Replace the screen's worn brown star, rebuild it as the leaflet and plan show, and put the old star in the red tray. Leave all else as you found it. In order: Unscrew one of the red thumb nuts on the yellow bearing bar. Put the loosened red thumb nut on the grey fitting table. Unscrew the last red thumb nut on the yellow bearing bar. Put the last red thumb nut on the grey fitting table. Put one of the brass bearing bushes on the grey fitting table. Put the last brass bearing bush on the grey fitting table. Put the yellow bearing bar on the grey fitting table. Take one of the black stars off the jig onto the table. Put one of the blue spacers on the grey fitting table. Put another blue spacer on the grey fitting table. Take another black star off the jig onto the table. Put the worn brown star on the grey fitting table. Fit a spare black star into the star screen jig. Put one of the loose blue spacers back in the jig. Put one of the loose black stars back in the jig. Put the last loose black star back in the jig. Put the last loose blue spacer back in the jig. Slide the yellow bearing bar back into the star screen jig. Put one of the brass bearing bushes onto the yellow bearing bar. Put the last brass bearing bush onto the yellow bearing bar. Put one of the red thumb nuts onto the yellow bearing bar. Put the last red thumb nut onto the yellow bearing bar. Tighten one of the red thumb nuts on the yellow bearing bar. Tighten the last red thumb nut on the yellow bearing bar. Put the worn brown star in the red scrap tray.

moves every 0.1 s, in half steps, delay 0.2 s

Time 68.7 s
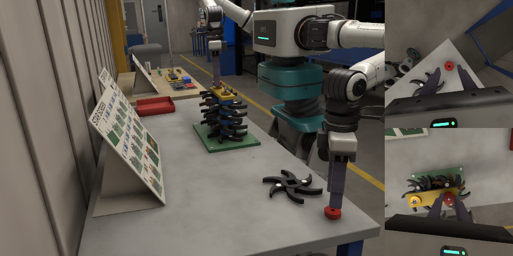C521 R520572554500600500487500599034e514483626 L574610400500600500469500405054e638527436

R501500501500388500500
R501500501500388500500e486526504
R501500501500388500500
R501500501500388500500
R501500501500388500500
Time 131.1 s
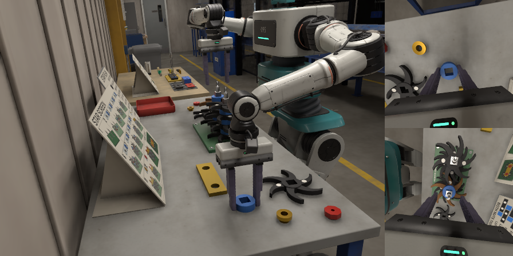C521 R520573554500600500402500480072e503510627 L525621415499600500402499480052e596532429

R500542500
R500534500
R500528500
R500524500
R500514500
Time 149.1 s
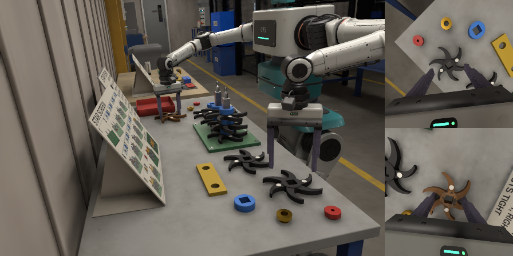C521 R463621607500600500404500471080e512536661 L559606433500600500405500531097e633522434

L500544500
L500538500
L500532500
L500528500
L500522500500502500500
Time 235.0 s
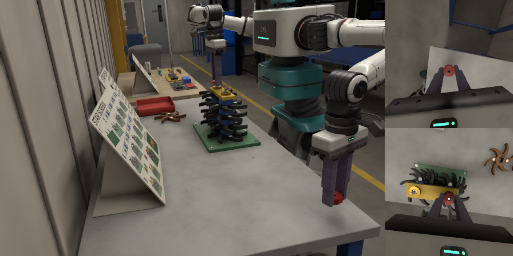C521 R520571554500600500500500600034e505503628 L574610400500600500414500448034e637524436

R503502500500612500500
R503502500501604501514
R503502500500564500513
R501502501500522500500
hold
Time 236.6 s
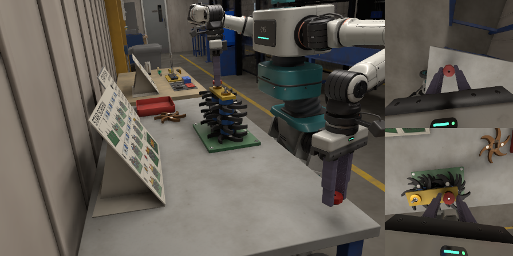C521 R520571554500600500483500599047e505504627 L574610400500600500414500448034e637524436

R500502500500388500500
R500502500500388500500
R500500500500388500500
R500500500500388500500
R500500500500388500500
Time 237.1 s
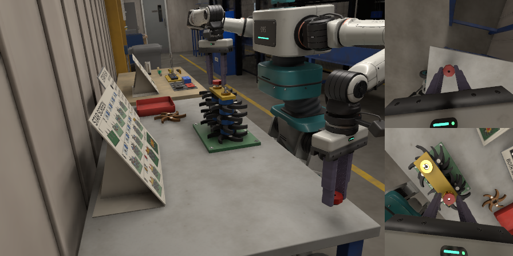C521 R520571554500600500406500534047e503510627 L574610400500600500414500448034e637524436

R500500500500388500500e499510499
R500500500500388500500
R500500500500390500500
R500500500500390500500
R500500500501388499500
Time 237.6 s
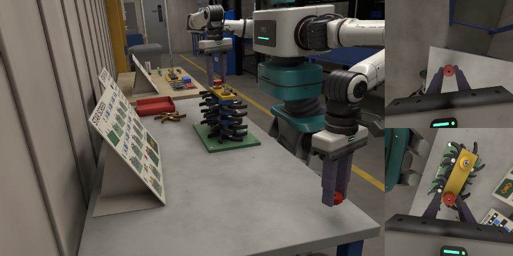C521 R520571554500600500431500427047e502514626 L574610400500600500414500448034e637524436

R500500500501388499500
R500500500500388500500e500500500
R500500500500388500500e502484504
R500500500500388500500
R500500500500388500500
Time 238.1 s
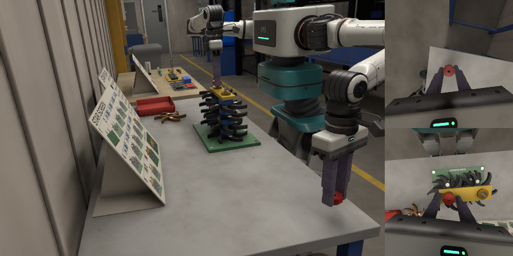C521 R520571554500600500520500402047e502516626 L574610400500600500414500448034e637524436

R500500500500388500500
R500500500500388500500e499510499
R500500500500396500460
R500500500499436501460
R500500500499478501460
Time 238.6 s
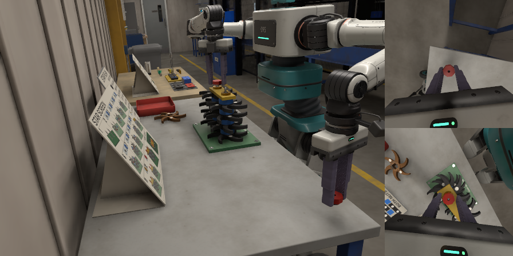C521 R520571554501600500595500468047e502519625 L574610400500600500414500448034e637524436

R500500500501496501460
R501500501501500501490
R501500501500500500490
R501500501500500500490
hold
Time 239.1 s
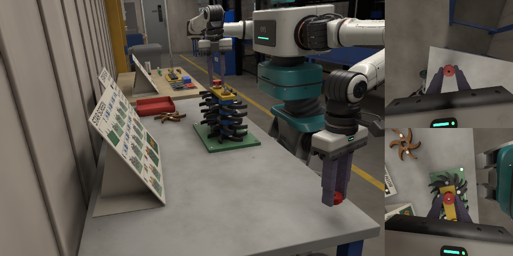C521 R520571554500600500599500487034e502519625 L574610400500600500414500448034e637524436

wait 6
R501500501500548500500
R501500501500594500500
R501500501500612500500
R501500501500612500500e502484504
R501500501500612500500
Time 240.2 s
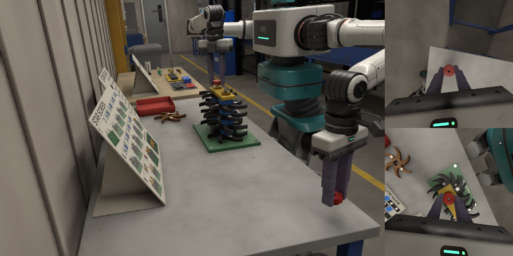C521 R520571554500600500578500437034e502517626 L574610400500600500414500448034e637524436

R501500501500614500500
R501500501500614500500
R501500501500612500500e503480505
R501500501500612500500
R501500501500614500500
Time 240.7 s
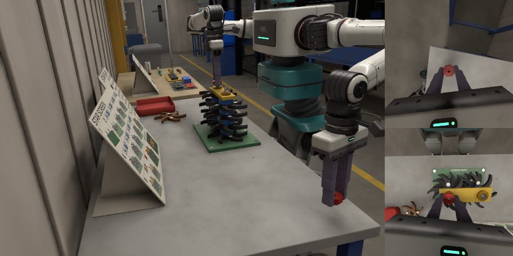C521 R520571554500600500473500404034e503513626 L574610400500600500414500448034e637524436

R501500501500614500500
R501500501500612500500
R501500501500612500500e506476503
R501502501500614500500
R501502501500614500500
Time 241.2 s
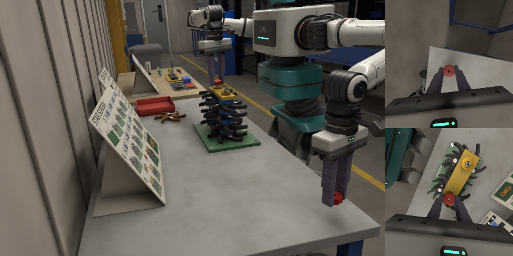C521 R520571554500600500406500466034e504508627 L574610400500600500414500448034e637524436

R501502501500612500500
R501502501500612500500
R501502501500612500500
R501502501500612500500e508472500
R501502501500612500500
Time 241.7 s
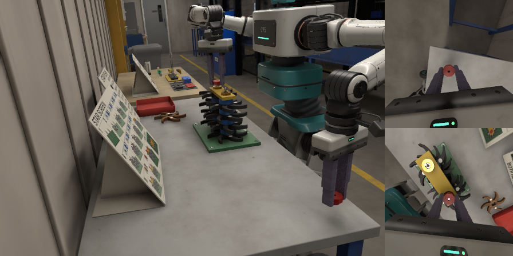C521 R520571554500600500425500566034e505503628 L574610400500600500414500448034e637524436

R501502501500612500500
R501502501500612500500
R501502501501612501500
R501502501500612500500
R501502501500612500500e515468498
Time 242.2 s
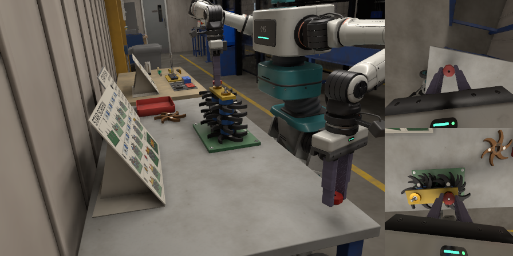C521 R520571554500600500520500598034e508496628 L574610400500600500414500448034e637523436

R501502501500604500515
R501502501500566500513
hold
hold
R499498499500492500500
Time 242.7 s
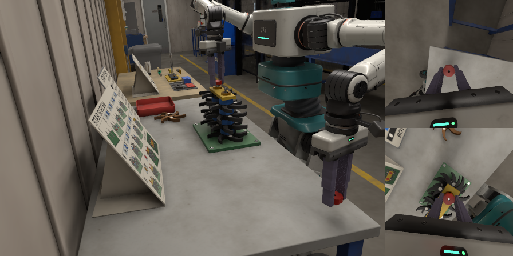C521 R520572554500600500580500561047e510490627 L574610400500600500414500448034e637524436

R499498499500454500500
R500500500500410500500
R500500500500390500500
R500500500500388500500
R499500499500390500500
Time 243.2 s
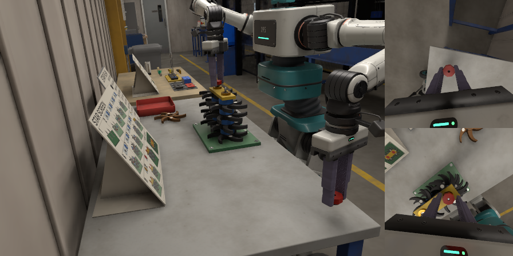C521 R520571554500600500525500597047e508494628 L574610400500600500414500448034e637524436

R500500500500388500500
R500500500500388500500
R500500500500388500500e493520499
R500500500500388500500
R500500500500388500500
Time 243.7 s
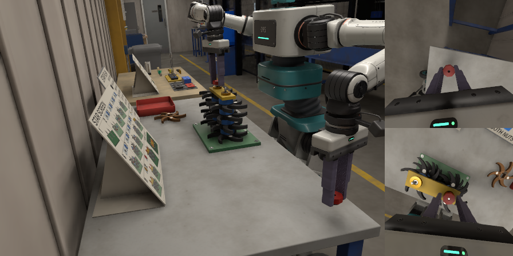C521 R520571554500600500436500577047e505502628 L574610400500600500414500448034e637524436

R500502500500388500500
R500502500500388500500
R500500500500388500500e497512497
R500500500500388500500
R500500500500390500500
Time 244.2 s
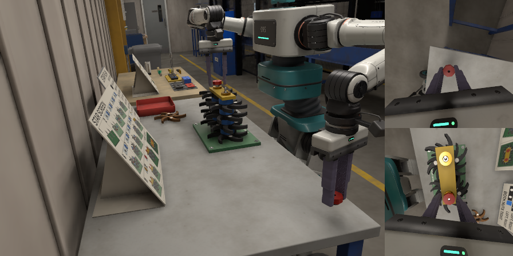C521 R520571554500600500402500482047e504507627 L574610400500600500414500448034e637524436

R500500500500390500500
R500500500500388500500
R500500500500388500500
R500500500500388500500
R500500500500388500500
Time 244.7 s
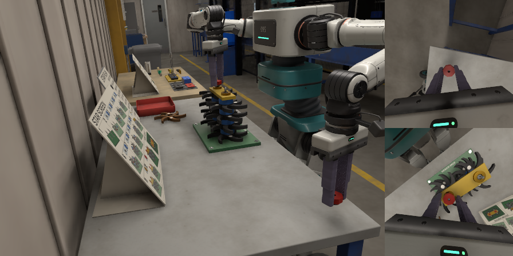C521 R520571554500600500467500406047e503513627 L574610400500600500414500448034e637524436

R500500500501388501500
R500502500501388501500
R500500500500388500500e500506497
R500500500500388500500
R500500500500388500500
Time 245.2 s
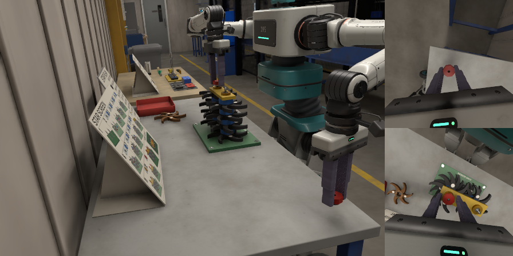C521 R520571554500600500566500425047e502517626 L574610400500600500414500448034e637524436

R500500500501396501460
R500500500501436501460
R500500500500478500460
R500500500500496500461
hold
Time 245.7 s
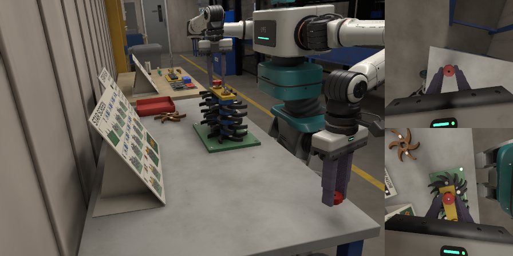C521 R520571554500600500599500487035e502519625 L574610400500600500414500448034e637524436

hold
hold
hold
R501500499500548500500
R501500499500594500500
R500500500500610500500
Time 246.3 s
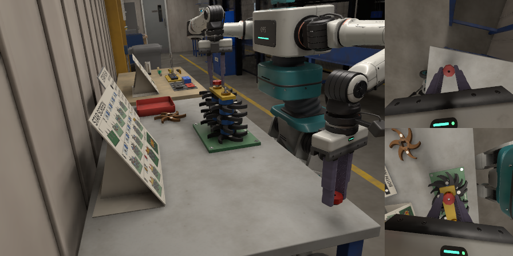C521 R520571554500600500596501473034e502518625 L574610400500600500414500448034e637524436

R500500500500612500500 L500500500
R500500500500614500500e502484504
R500500500500612500500
R500500500500612500500
R500500500500612500500
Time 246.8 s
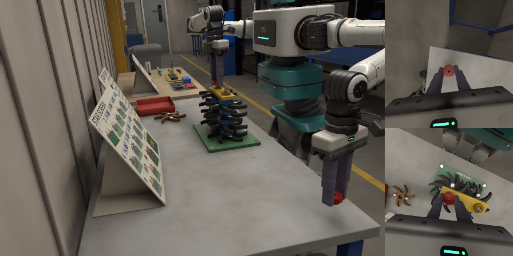C521 R520571554500600500525501403034e502515626 L574610400500600500414500448034e637524436

R500500500499612501500e503480505
R500500500499612501500
R501500501500612500500
R501500501500612500500
R501500501500612500500
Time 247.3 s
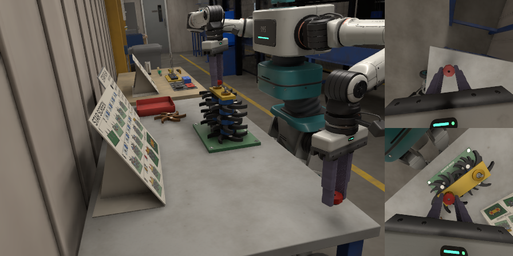C521 R520571554500600500421500439034e503511627 L574610400500600500414500448034e637523436

R501500501500612500500e506476503
R501500501500612500500
R501500501500612500500
R501500501501612501500
R501500501501612501500
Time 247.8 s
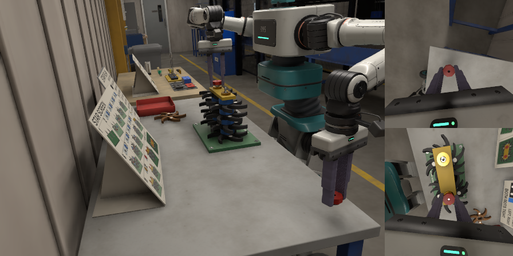C521 R520571554500600500404500529034e504505628 L574610400500600500414500448034e637523436

R501500501500612500500
R501500501500612500500e511470497
R501500501501612501500
R501500501500612500500
R501500501500612500500
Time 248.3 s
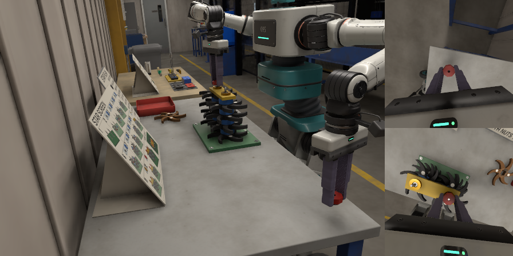C521 R520572554500600500478500598034e507498628 L574610400500600500414500448034e637524436

R501500501500612500500
R503500500500612500500
R503500500500604500514
R503500500500564500513
R501500501500522500500
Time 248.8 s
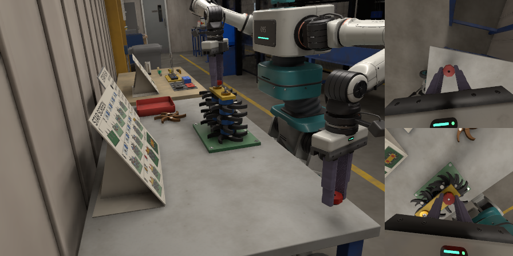C521 R520572554500600500573500568034e509492628 L574610400500600500414500448034e637524436

hold
hold
hold
hold
R500500500500500500500
R499500499500492500500
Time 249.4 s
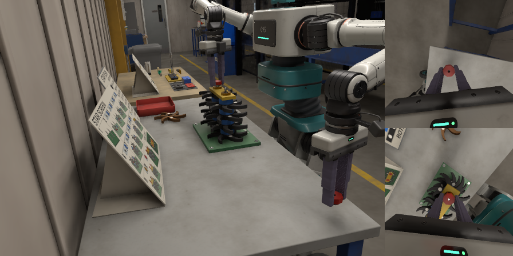C521 R520572554500600500579500561047e510491628 L574610400500600500414500448034e637524436

R499500499500452500500
R500500500500410500500
R500500500500392500500e490522499
R500500500500390500500
R500500500500388500500
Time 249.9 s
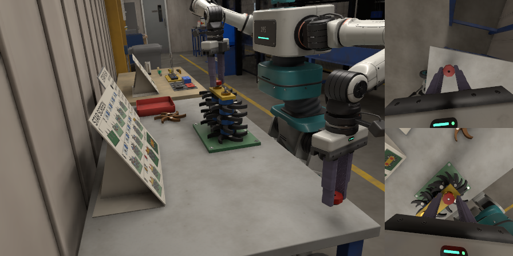C521 R520572554500600500545500589047e508495628 L574610400500600500414500448034e637524436

R500502500500388500500
R500500500500388500500
R500500500500388500500
R500500500500388500500
R500500500500388500500
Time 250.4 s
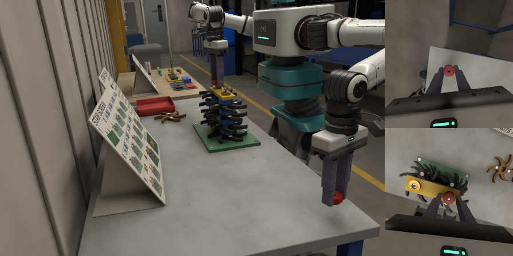C521 R520572554500600500444500583047e505502628 L574610400500600500414500448034e637523436

R500500500500388500500e496516499
R500500500500388500500
R500500500500388500500
R500502500500388500500
R500500500500388500500
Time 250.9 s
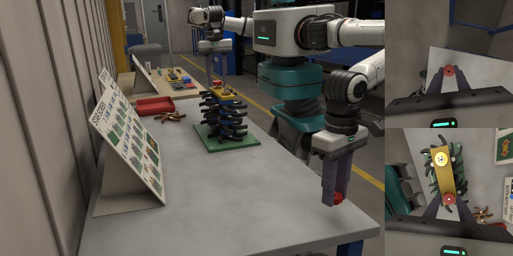C521 R520572554500600500402500482047e504508627 L574610400500600500414500448034e637524436

R500500500500388500500
R500500500500390500500e498512496
R500500500500390500500
R500500500500388500500
R500500500500388500500
